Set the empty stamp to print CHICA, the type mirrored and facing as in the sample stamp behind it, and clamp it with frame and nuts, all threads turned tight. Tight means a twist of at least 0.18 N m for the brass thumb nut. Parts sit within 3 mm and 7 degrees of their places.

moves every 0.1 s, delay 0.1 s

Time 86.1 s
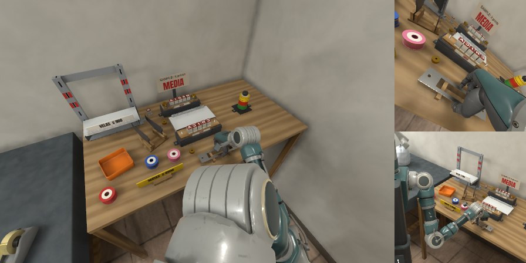C547 R528651365500600500455500589023t515520624i516573625m506544565r490540558l479541552e558627269 E428547

R489463513495500498500m500501498l500501499
R480468525492499496500r499501499
R473473533490499495500
R470477537490499494500
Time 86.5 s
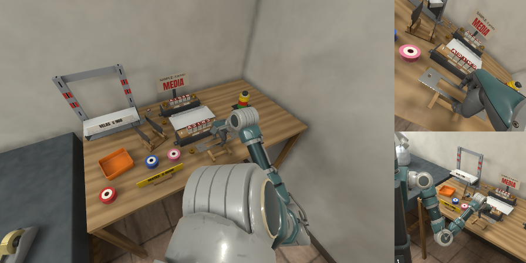C547 R521637375505599489455512588023t515520624i516573625m506545563r490541557l478542551e560622292 E428547

R469478537490499494500r500502499
R469481537490499494500
R470487536490499495500
R475500531493500496500
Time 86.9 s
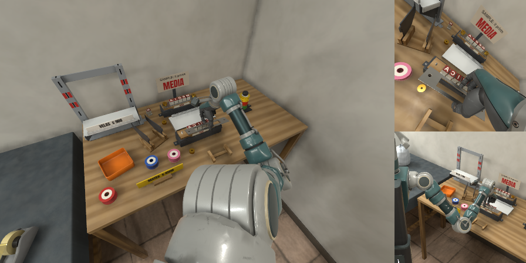C547 R510630388513596476455527585023t515520624i516573625m506545563r490543556l478542551e553611320 E428547

R481511523496500497500
R488515513
R494512506500500500500
R498506502
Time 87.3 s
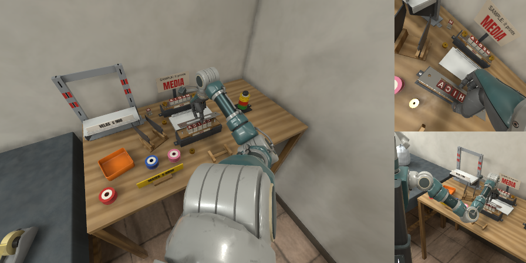C547 R503634397516594470456534583023t515521624i516573625m506545563r490543556l478542551e548607326 E428547

hold
hold
hold
hold
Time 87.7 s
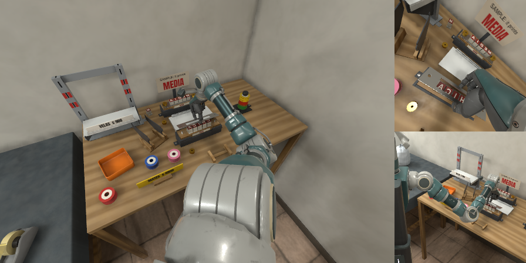C547 R503635397516594470456534583023t515521624i516573625m506545563r490543556l478542551e548608326 E428547

hold
R501499498
hold
hold
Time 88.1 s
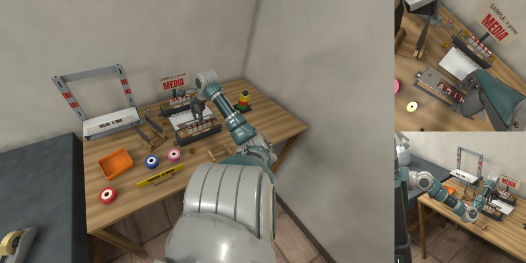C547 R503635397516594470456534583023t515521624i516573625m506545563r490543556l478542551e548608326 E428547

hold
hold
R500501499
R500504499500500499500
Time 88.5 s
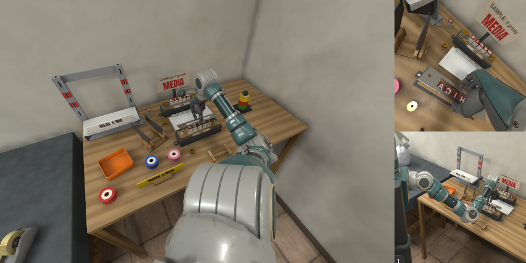C547 R503636397516594470456534583023t515521624i516573625m506545563r490543556l478542551e548608326 E428547

R500504499
R500503499
R500503499
R500503498
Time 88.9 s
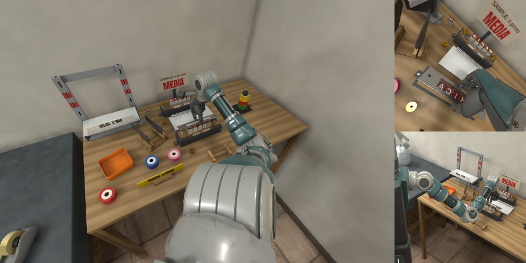C547 R503638397517594470456535583023t515521624i516573625m506545563r490543556l478542551e548608326 E428547

R500502498
R500501498
R501501498
R501501497
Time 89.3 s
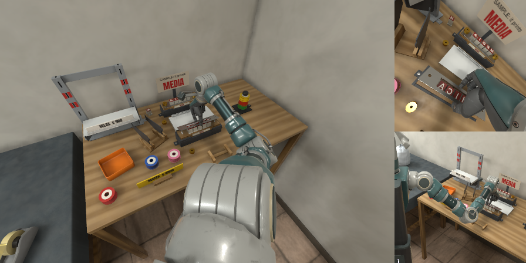C547 R503639397517594470456534583023t515521624i516573625m506545563r490543556l478542551e548609325 E428547

R502500496502500501500
R502499496504500502500
R502499496507500503500
R501500496510500505500
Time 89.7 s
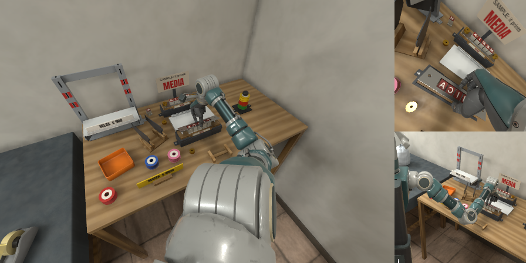C547 R504639396515595474456530584023t515521624i516573625m506545563r490543556l478542551e550611321 E428547

R501500496511500506500
R502500496511500506500
R502501497510500505500
R501501497509500505500
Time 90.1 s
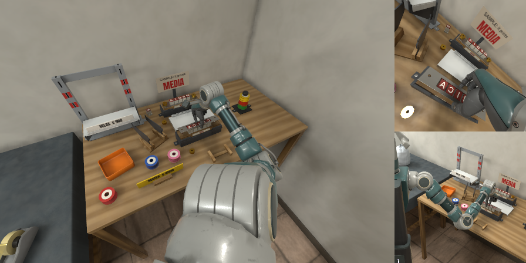C547 R504640396506599491454511588023t515521624i516573625m506545563r490543556l478542551e552617312 E428547

R500501498508500504500
R500501498507500503500
R500501499504500502500
hold
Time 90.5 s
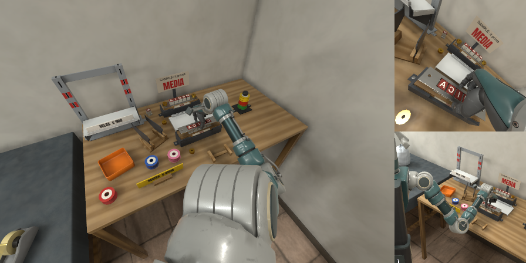C547 R504641396501600500453501588023t515521624i516573625m506545563r490543556l478542551e552621307 E428547

Rt503525493
hold
R499499499
hold
